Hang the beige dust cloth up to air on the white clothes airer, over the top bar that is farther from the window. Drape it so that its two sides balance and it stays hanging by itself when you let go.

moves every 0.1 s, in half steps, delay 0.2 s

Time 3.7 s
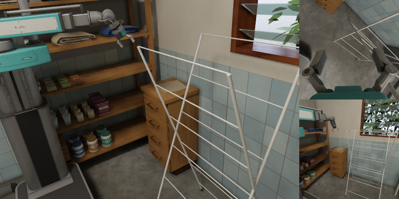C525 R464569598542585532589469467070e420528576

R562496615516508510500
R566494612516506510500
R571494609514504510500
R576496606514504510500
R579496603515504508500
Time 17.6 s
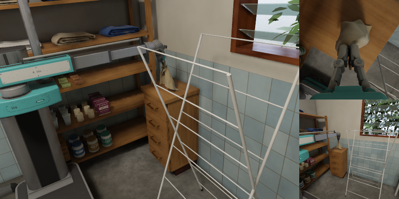C525 R517628676523586545589500455003e484586642

R500482500e502482500
hold
hold
hold
hold
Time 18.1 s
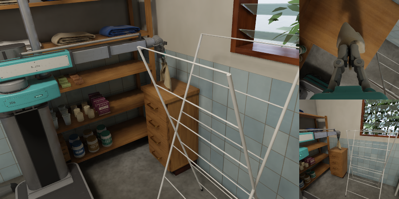C525 R517623676522587544589500455003e484581643

hold
hold
R500496500
R500490500
R500482500e500482500
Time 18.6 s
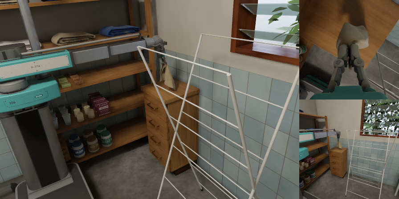C525 R518623676522587544589500455003e484581643

R500472500e500474500
R500462500e500464500
R498454500e499458498
R498446500e499456496
R500442500e498456493
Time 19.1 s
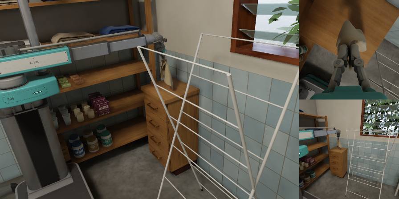C525 R517615676522587544589500455003e484573643

R500444498e499456496
R500446500e500456498
R500444500e500456500
R500446500e500456500
R500446500e500456498
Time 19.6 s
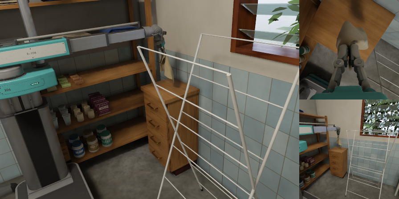C525 R517602676523586546589500455003e484560642

R500446500e500456500
R500446500e500456500
R500444500e500456498
R500444500e500456498
R500446500e500456498
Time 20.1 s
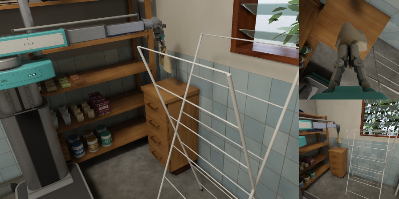C525 R517590676523586546589500455003e484548642

R500444500e500456498
R500444500e500456498
R500446500e500456498
R500444500e500456498
R500446500e500456500
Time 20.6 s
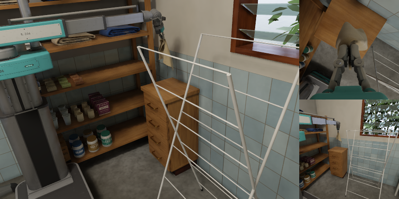C525 R518577676523586546589500455003e484535642

R500446500e500456498
R500450500e502456500
R500456500e503456503
R498468500e501466502
R498482500e502482500
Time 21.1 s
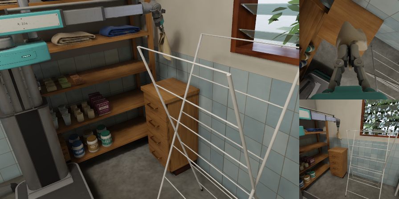C525 R518565676522587545589500455003e484523643

hold
hold
hold
hold
hold
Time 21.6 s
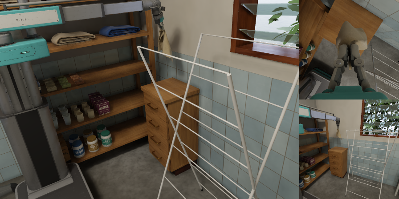C525 R517563676522587544589500455003e484520643

hold
hold
hold
hold
hold
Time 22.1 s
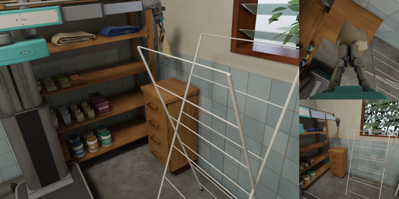C525 R517563676522587544589500455003e484520643

hold
hold
hold
hold
hold
hold
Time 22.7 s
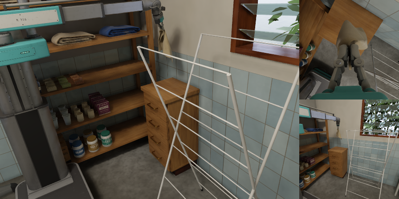C525 R517563676522587544589500455003e484520643

hold
hold
R502498478
R504498453
R503498424500502498500
R504498404500504494500
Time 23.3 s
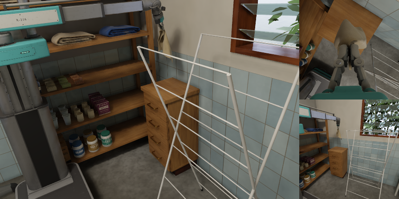C525 R518563671522587544589500455003e484520638

R505498392500502494500
R506498388500500494500
R507498390500500492500
R507496390500500492500
R507496390498500491500
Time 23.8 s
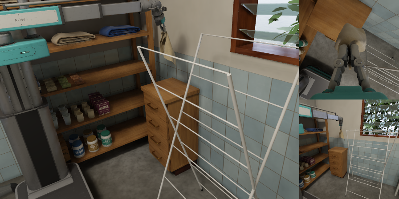C525 R519562643528585544589495454003e482520613

R510496389498498491500
R512496389499498489500
R514494390499498489500
R513494392497498489500
R513494392497496487500
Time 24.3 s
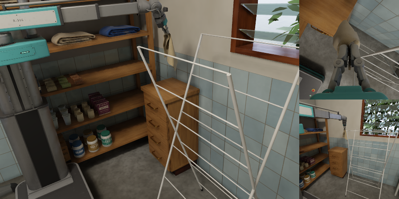C525 R522561613535583544588486455003e481520586

R516494390497496487500
R518494391497498489500
R519494391495498488500
R521494392495496486500
R523492392495496486500
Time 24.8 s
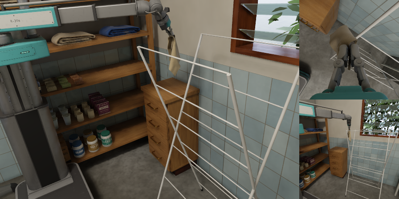C525 R527559583543580542587475458003e481520561

R523492392493496486500
R523492394494494484500
R522490396492492482500
R520488398493492480500
R516488399491490479500
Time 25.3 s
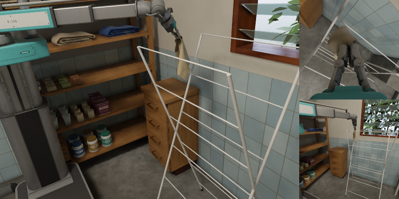C525 R533557554552575541585460465003e483520536

R511486400488490481500
R505486400488490481500
R496488402488490481500
R489490404487490480500
R480490408486490482500
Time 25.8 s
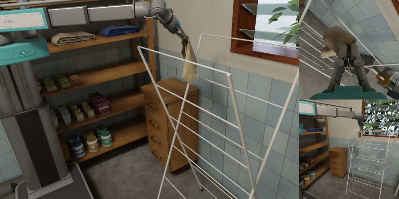C525 R536554527561569539579442478003e481520513

R471490412486490484500
R463490420487488484500
R457492427487486486500
R454494437486486488500
R452494444488486489500
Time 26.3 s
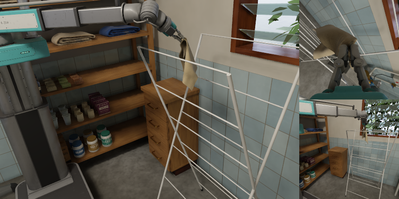C525 R527551504567563538570429494003e471520493

R451496450488488491500
R449498456489490493500
R450504460490490498500
R453510467489492503500
R456522472485494511500
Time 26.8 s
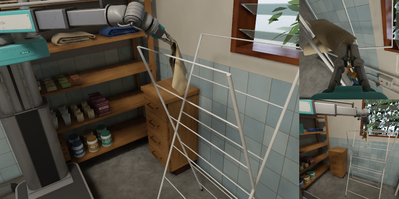C525 R514551490567562539565424509003e458520481

R458530477483496518500
R466528481485496519500
R473524485487498517500
R480518489490498514500
R487510495494498509500
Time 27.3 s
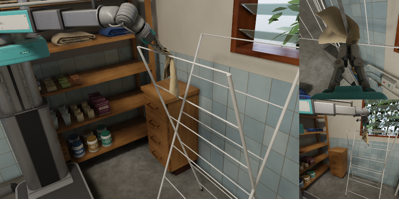C525 R504557484557576533573436522003e454520479

R494506499497500505500
R498502500
hold
hold
hold
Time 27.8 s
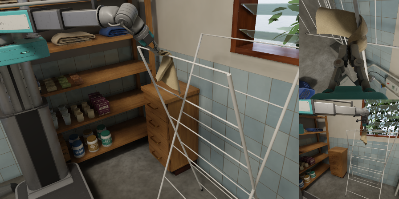C525 R502559484553579531576440524003e454520479

hold
hold
hold
hold
hold
